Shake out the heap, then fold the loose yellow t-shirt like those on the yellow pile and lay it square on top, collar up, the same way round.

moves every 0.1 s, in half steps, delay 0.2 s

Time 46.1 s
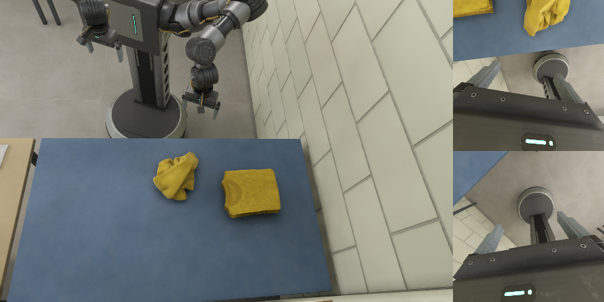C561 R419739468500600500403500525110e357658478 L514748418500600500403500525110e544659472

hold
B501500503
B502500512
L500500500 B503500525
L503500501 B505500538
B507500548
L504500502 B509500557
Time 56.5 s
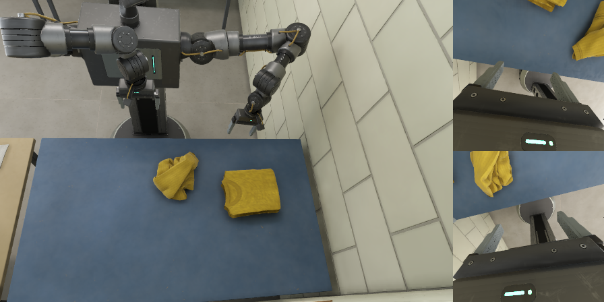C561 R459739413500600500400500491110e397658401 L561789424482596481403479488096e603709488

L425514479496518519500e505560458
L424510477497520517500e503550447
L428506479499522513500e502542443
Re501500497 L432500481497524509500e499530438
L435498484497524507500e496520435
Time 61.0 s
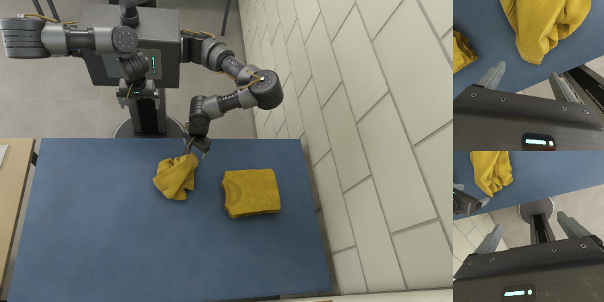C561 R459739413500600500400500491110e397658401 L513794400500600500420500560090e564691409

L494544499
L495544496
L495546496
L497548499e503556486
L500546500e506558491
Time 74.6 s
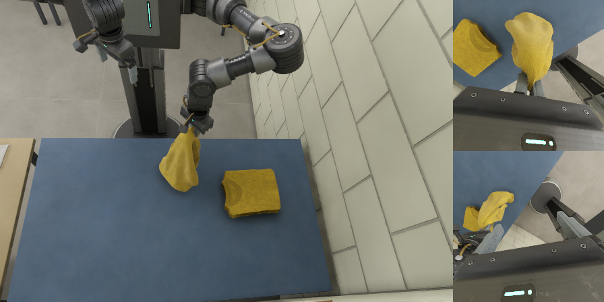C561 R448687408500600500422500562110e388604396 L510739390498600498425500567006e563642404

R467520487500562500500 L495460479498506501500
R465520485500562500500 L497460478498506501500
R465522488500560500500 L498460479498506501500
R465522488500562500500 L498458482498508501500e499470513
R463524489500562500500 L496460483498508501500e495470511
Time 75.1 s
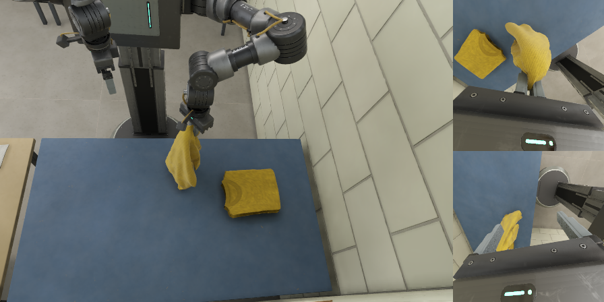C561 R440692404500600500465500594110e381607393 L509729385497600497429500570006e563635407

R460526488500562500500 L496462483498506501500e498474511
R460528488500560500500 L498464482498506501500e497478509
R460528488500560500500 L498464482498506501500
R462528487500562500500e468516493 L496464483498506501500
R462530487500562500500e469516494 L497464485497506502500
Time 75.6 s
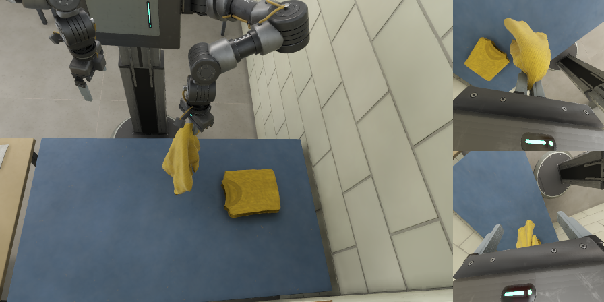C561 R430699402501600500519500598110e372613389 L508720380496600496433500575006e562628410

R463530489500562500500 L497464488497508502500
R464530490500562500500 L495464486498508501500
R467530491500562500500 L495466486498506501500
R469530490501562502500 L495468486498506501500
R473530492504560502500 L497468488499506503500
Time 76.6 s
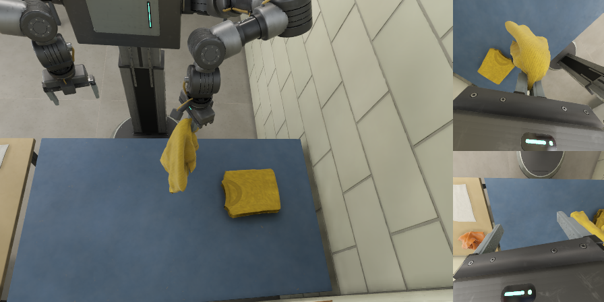C561 R414715397501600504596498528110e357625385 L507703374492600494441500581006e561620414

R478532496510562500500 L495470489498506501500
R481532496510562500500 L498470489498504501500
R485532496507560500500 L497472492499504503500
R488532496507560500500 L496472491499504503500e491482508
R491532497507560500500 L496472491498506501500
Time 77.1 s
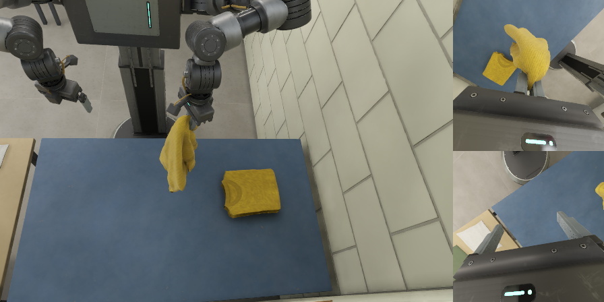C561 R409722396505599511598497480110e347634384 L506696371491599494445500584006e559616415

R495532496511560498500e472532502 L496470491498506501500
R502532496511558488500e445550508 L494472492498506501500
R508530497512554475500 L496472491499504503500
R509530496509554467500 L494474492499504503500
R507528495509552467500 L493474493498504501500
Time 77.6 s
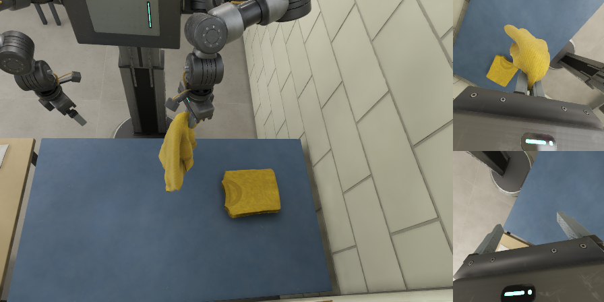C561 R408731395518597514570497429110e338644385 L505688368489599493449500586006e557612417

R508528494511552466500 L494474495498506501500
R510528493511552466500 L497474495498506501500
R512528492510552464500 L498474494499506503500
R510526493509552467500 L498476494499504503500
R506526491509552467500 L497478495498504501500
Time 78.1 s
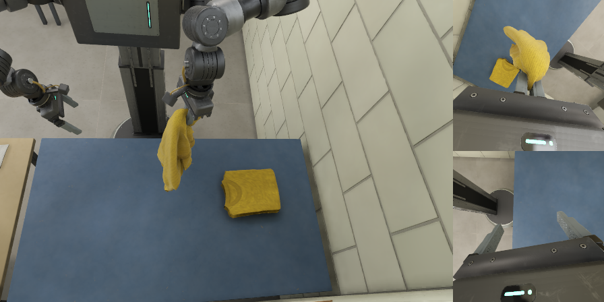C561 R410739393550586506529490405110e317662396 L503681366487599493453500588006e555610418

R508526490511552466500 L497478495498504501500
R506526491510552464500e456554564 L495478496498506501500
R505524489509550467500e466550557 L495478496
R503516493505532479500 L499486498498502501500
hold
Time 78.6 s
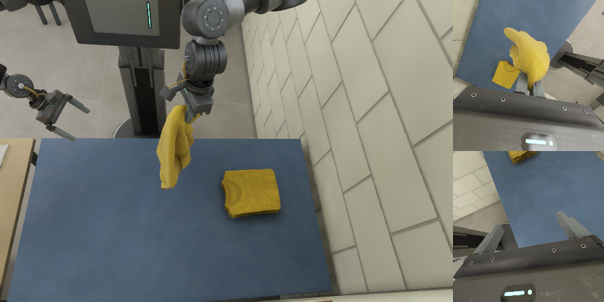C561 R411746391571568484481497402110e304678412 L502676365485599493457500590006e553607419

R502500499499502498500
hold
hold
hold
hold
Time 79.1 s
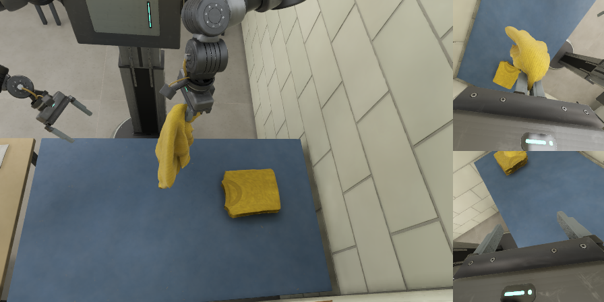C561 R412747390573564477471500404110e301683416 L503675365485599492457501590006e553606420

L498500501
hold
hold
hold
hold
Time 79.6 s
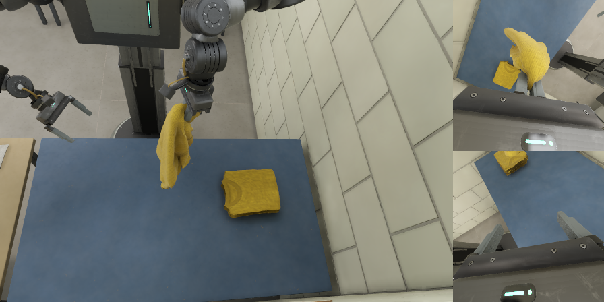C561 R411747390573564478471500404110e301683416 L502675365485599492457501590006e553606419

hold
hold
hold
hold
hold
hold
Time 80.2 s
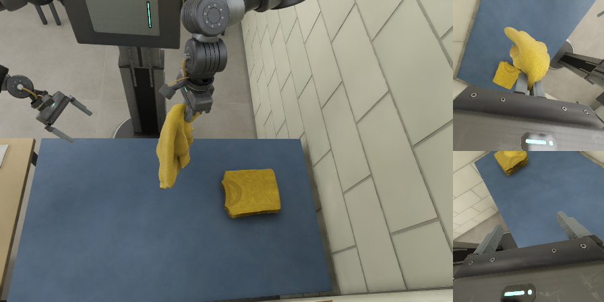C561 R412747390573564478471500404110e301683416 L502675365485599492457501590006e553606419

hold
L490432500e461450529
L482372498e424416545
L471372500e418422544
L468440503
L476582497
L486714490e570602421
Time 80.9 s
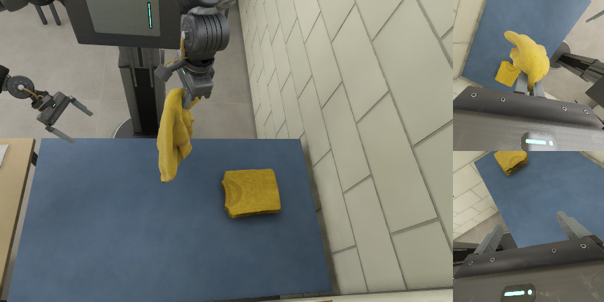C561 R412747390573564478471500404110e301683416 L500657364485599492457501590006e542595426

L490714492e557602424
L484604494e515548461
L476438500e473470514
L466296506e422402560
L460284513
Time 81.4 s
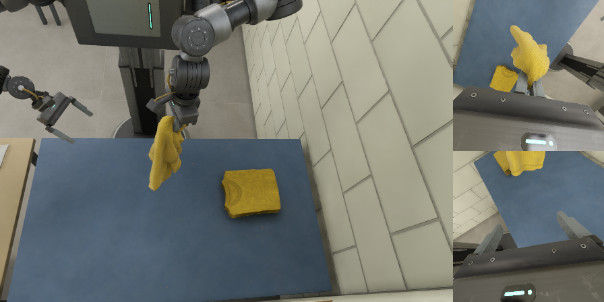C561 R413747389573565478471500404110e301683416 L495688363485599493457500590006e548609414

L465380509
R503500498 L479552495
L492706481e557594420
L494740485e557614410
L485650496e523574441
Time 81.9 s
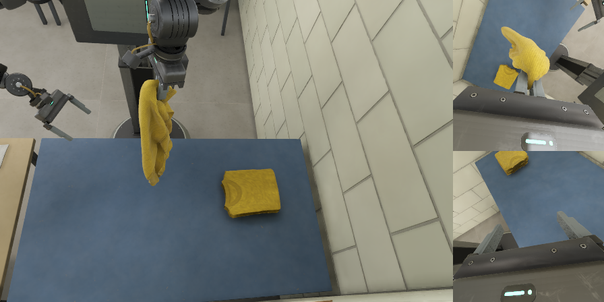C561 R410747391574564477471500404110e301683417 L485658365486599491457502590006e535595422

L472488505e488496496
L464324510e440414553
L464272510e413392574
L467352508
L483516497
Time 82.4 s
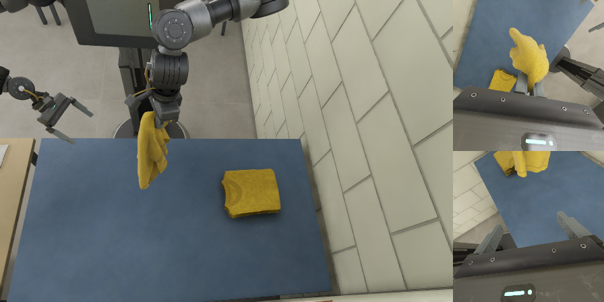C561 R413747389573564478471500404110e302683416 L483683362485599493457500590006e537603414

L501686484e551586426
L511752485e564622406
L507688495e540594434
L499590506
L492524513
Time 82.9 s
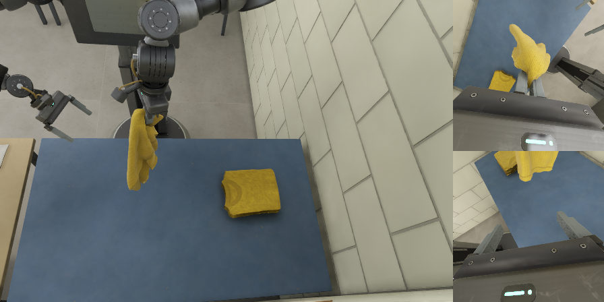C561 R412747390573564478471500404110e301683417 L477686362485599492457501590006e535608409

hold
hold
hold
hold
hold
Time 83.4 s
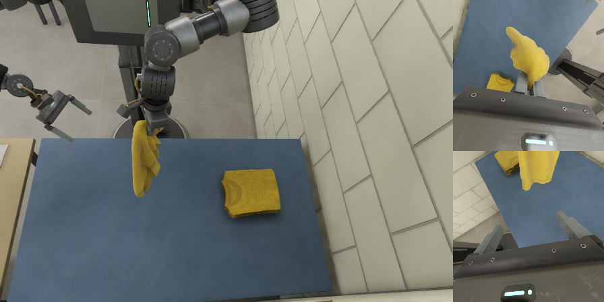C561 R411747391574564477471500404110e301683416 L477697364485599492457501590006e537614405

hold
hold
hold
L499498503
hold
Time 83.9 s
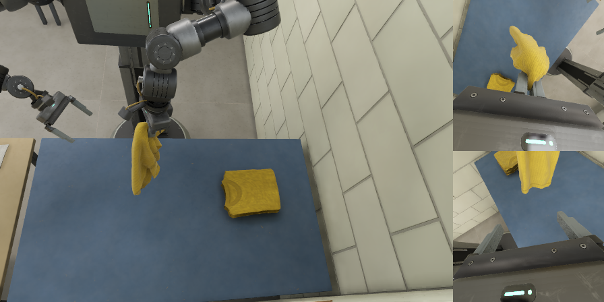C561 R412747390573564478471500404110e302683416 L477697363485599492457501590006e538614405

hold
L498498501
hold
hold
hold
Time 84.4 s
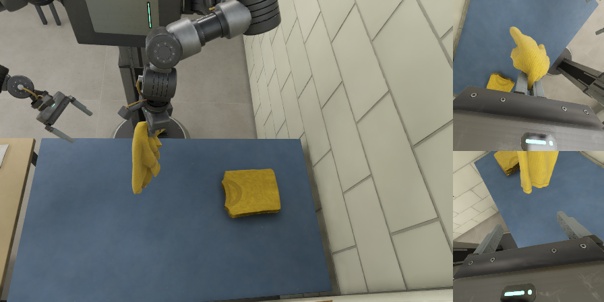C561 R412747390573564478471500404110e302683416 L477697363485599492457501590006e537614405

hold
hold
hold
hold
hold
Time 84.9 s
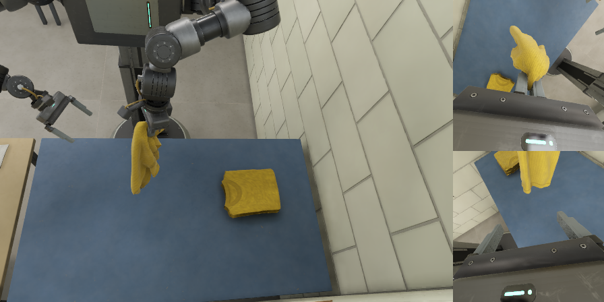C561 R412747390573564478471500404110e301683416 L477697363485599492457501590006e537614405

hold
hold
hold
hold
hold
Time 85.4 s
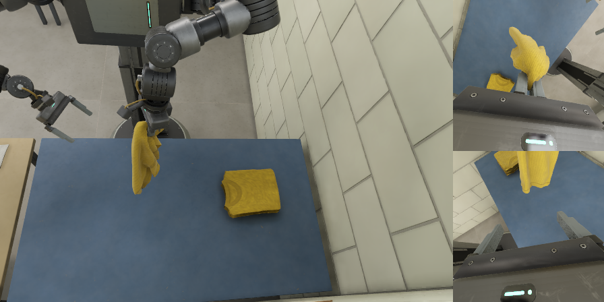C561 R412747390573564478471500404110e301683416 L477697363485599492457501590006e537614405

hold
hold
hold
R500496500499500498500 L501500502500518500500
R500494500499500496496 L503500501500534500500
R503492501498500494500 L503498501501540502500
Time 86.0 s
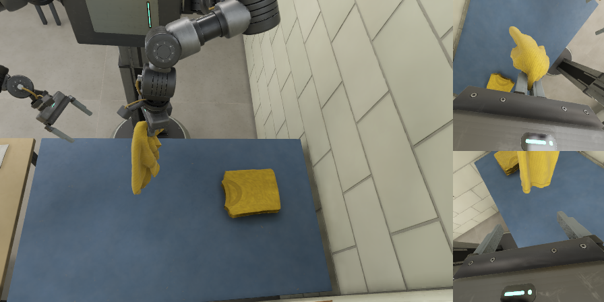C561 R412747390573564478471500404110e301683416 L477697363485599492457501590006e537614405

R503492501498500494494 L500498500501540502500
R504492499 L501498502500542500500
R504492499499500496500 L503500501500542500500
R504490499498500494500 L503500501500540500500
R504492499498500494496 L503500501500540500500e487490502
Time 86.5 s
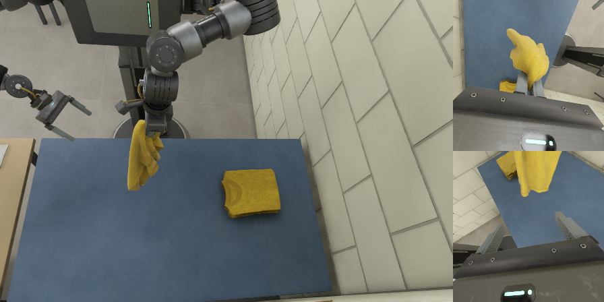C561 R412746390576561477471500404103e301683418 L477697363483598497485500599006e537614405

R504492499498500494500 L503498501500540500500
R503492498 L503498501500542500500
R503492498499500496500 L503500501500540500500
R506490498498500494496 L502500499500540500500
R506492498498500494500 L503500501500540500500
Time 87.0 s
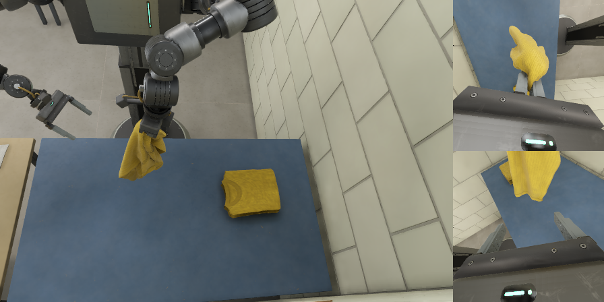C561 R413743389579557476471500404099e300684419 L478697363484599504525500597006e534612405

R506492498497500495500 L503498501500542500500
R506492498498500497500 L503498501500542500500
R506492498499500496496 L503500501500540500500
R508490497498500494500 L504500499500540500500e476486504
R508492497498500494497 L504500499500542500500
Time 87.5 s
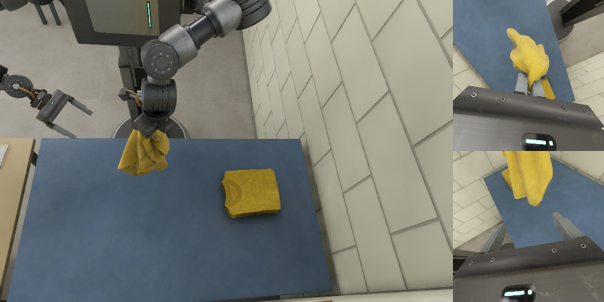C561 R415741389581553475471500404095e300684419 L479697363486599510558500581006e529611405

R509492499498500494500 L504498499500540500500
R509492499499500496500 L503498501500540500500e485502496
R508490497499500496500 L504498499500540500500
R509490496498500494496 L504500499500542500500
R509492496498500494500 L504500499500542500500e482500498
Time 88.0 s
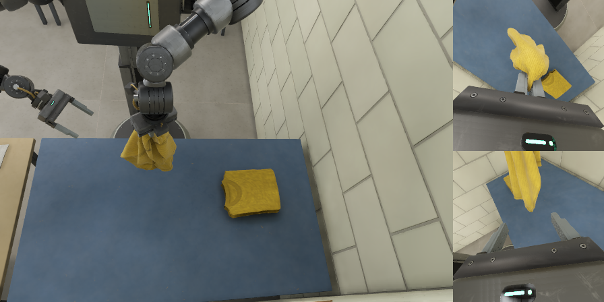C561 R417739388583549475471500404088e300685419 L480697363491599514583500556006e524609405

R509492499 L504500499500540500500
R508490497499500496500 L503500501500540500500e483502497
R509490496498500494496 L504500499500542500500e484504494
R509492496498500494500 L504498499500542500500
R511492498497500495500 L506498498500540500500
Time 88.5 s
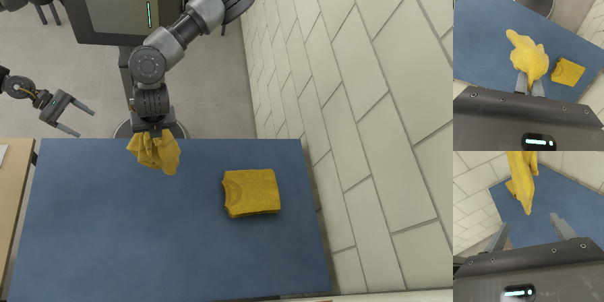C561 R419737387585545474471500404084e301686419 L481697362496599517597500523006e519609404

R511492498497500495500 L504500499500540500500e482500498
R511490498499500496496 L504500499502542499500e487508495
R511490495499500496500 L504500499500542500500
R514492493499500496500 L503498498500540500500
R517492493498500494500 L503500498500540500500e486498500
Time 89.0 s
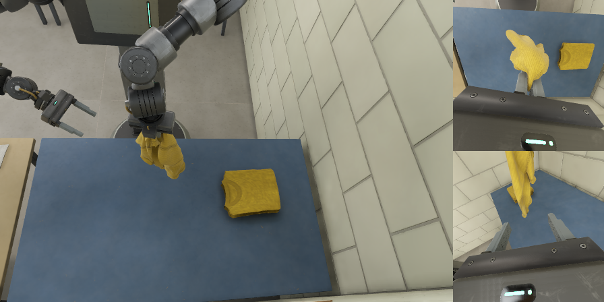C561 R421735386587541474471500404076e302687418 L482697362502599517600500490006e515609404

R518490495498500494496 L504498499500540500500e491506494
R518492495 L504500499500540500500
R520492494499500496500 L505500497500542500500
R520490491498500494500 L505500497502542499500e490500500
R520490491498500494496 L503498498500542500500
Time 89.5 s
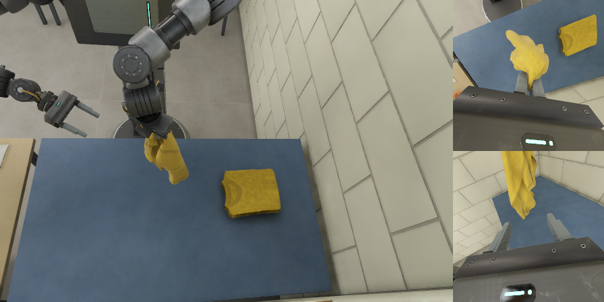C561 R425733384589537473471500404072e304689415 L483697362508599515588500453006e512609404

R520492491498500497500 L503500498500540500500
R523492491498500497500 L503500498500540500500
R525490490499500496500 L503498498500540500500e497500499
R525490490498500494496 L503498498500542500500
R527490489 L505500497500542500500
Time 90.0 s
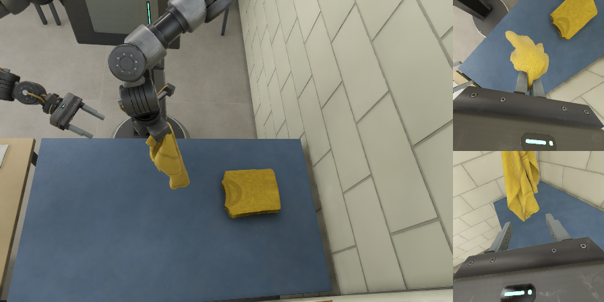C561 R431731382590533473471500404068e307691411 L484697361513598511565500424006e510608404

R527492489499500496500 L505500497500542500500
R527490489499500496500 L503500498499540498500e504502499
R525492490498500494496e521506481 L503498498499540498500
R527490489 L503498498502540499500
R527492489499502496500 L505500497502538499500
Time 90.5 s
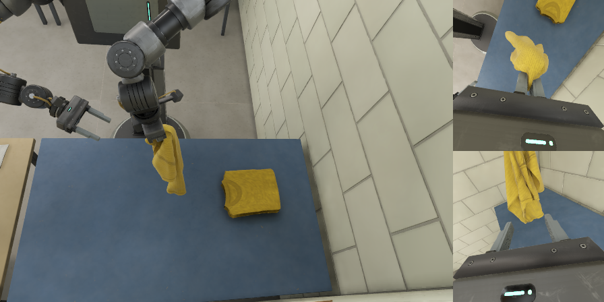C561 R437728379592529473471500404064e312694406 L484697360517598505534499406006e510607405

R517496493 L502500499500524500500
R506498498499500498500
L498498501500502500500
hold
hold
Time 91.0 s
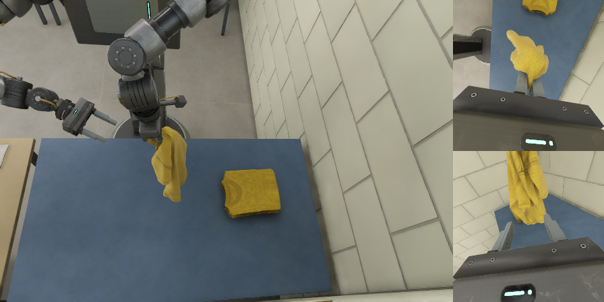C561 R442727377592526472471500404060e316695403 L485697359518598501509500400006e511606406

hold
R500500500
hold
hold
hold
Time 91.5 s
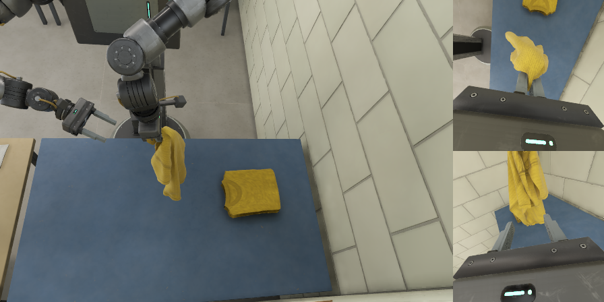C561 R442727377593526472471500404060e316695403 L485697359518598502509500400006e510606406

hold
hold
hold
hold
hold
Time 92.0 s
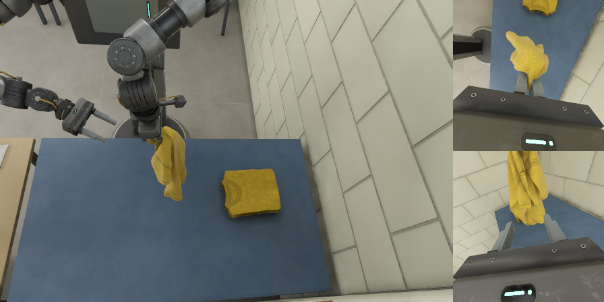C561 R442727377593526472471500404060e316695403 L485697359518598502509500400006e510606406

hold
hold
hold
hold
hold
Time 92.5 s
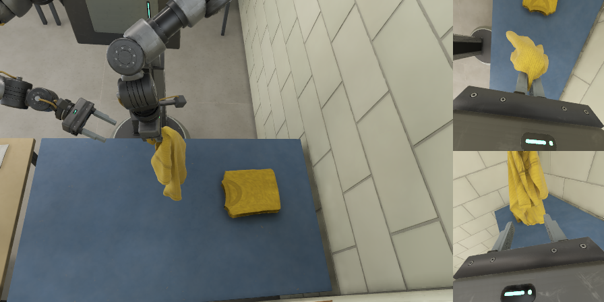C561 R442727377593526472471500404060e316695403 L485697359518598502509500400006e510606406

hold
hold
hold
hold
hold
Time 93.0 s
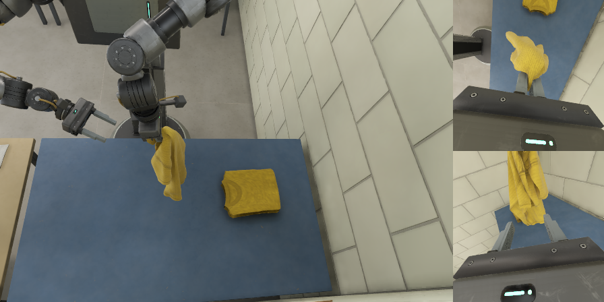C561 R442727377593526472471500404060e316695403 L485697359518598502509500400006e510606406

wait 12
R518492495499496498496
R535486488499494496493
R546482483499492496500
R546484483499492496489
R546482483499492496500
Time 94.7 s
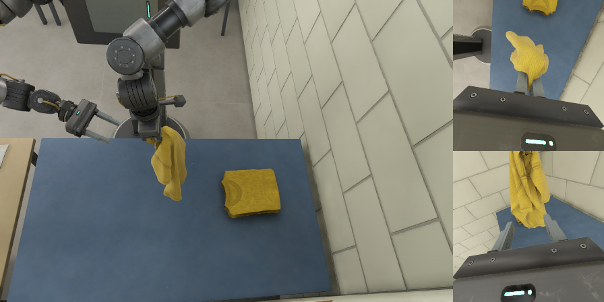C561 R446725375594524474474500404060e319695400 L485697359518598501509500400006e510606406

R545482484499492496491
R543482485499492496500
R543482485499492496496e540492470
R545482484498492494500
R545482484499492496497
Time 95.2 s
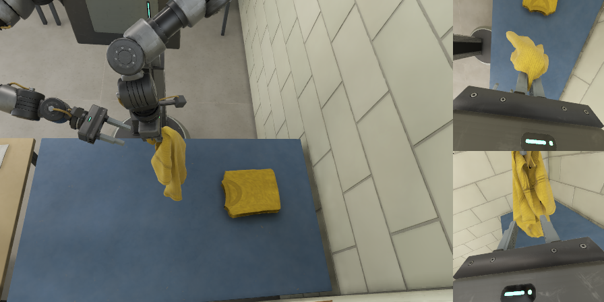C561 R458721371596520482481501402042e328695393 L485697359518598502509500400006e510606406

R545482484499492496500
R543482485499492496496
R545484484498492494500
R543482485499492496500
R528488491499494498500
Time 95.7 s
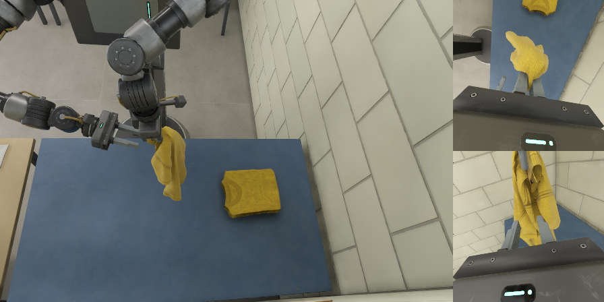C561 R468717367598516488488500401035e338694386 L485697359518598502509500400006e510606406

hold
hold
hold
hold
hold
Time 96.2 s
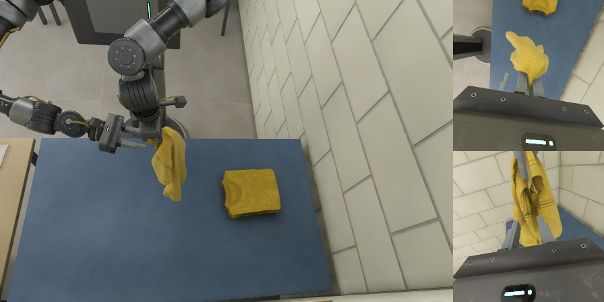C561 R474714365599514492492500400035e344694383 L485697359518598502509500400006e510606406

hold
hold
hold
hold
hold
R517502500
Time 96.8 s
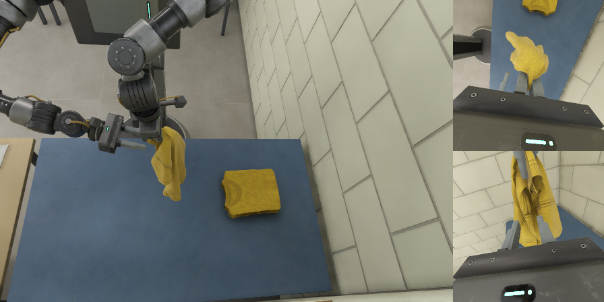C561 R474714365599514492492500400035e344694383 L485697359518598502509500400006e510606406

R536506500
R544506501e541506486
R540506499e538504488
R533504499e530504491
R526504499e525506495
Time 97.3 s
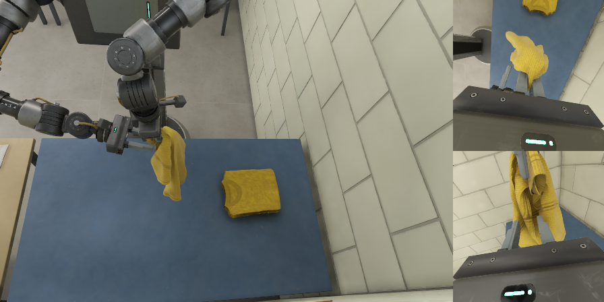C561 R480715365599514492492500400035e349695382 L485697359518598502509500400006e510606406

R518502502e519506496
R510500500e511502498
R506500501e506500498
Re502498499
hold
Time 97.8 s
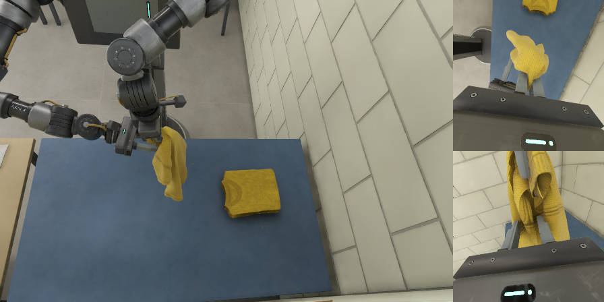C561 R485716364599514492492500400035e355696380 L485697359518598502509500400006e510606406

R500500500500500500490
hold
hold
hold
R501498502500500500490
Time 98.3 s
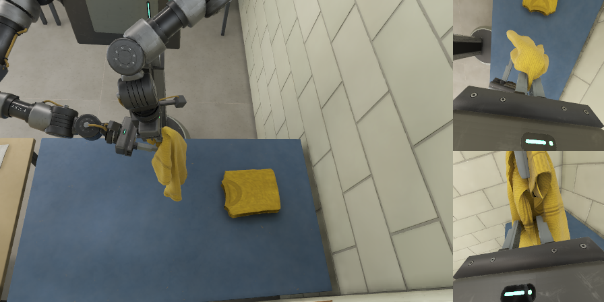C561 R486716364599514492492500400026e355696380 L485697359518598502509500400006e510606406

R501498502500500500490
R500500500499500498496
R498500501
hold
hold
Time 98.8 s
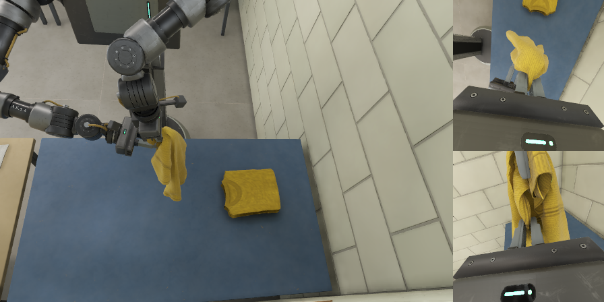C561 R486716364599514492492500400011e356696380 L485697359518598502509500400006e510606406

hold
R500500500501500502495
R500500500501500502495
R500500500500500500500
hold
